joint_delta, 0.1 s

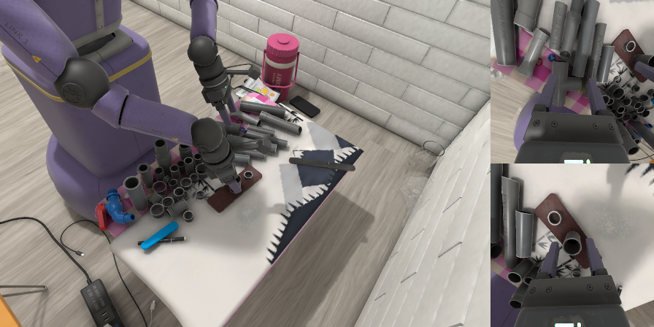R joints 52 -7 -42 44 23 -53 159, 450 42 328, 19 26 -95, 80 -60 0, 42. L joints 16 42 -43 114 2 -71 -96, 328 173 367, 37 10 -92, 48 -87 10, 48. Torso joints 13. Camera 705 -286 928, -35 50 -79, 78 62 5

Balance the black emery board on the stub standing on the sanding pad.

R487515499561491461517500 L518496499483503507489497
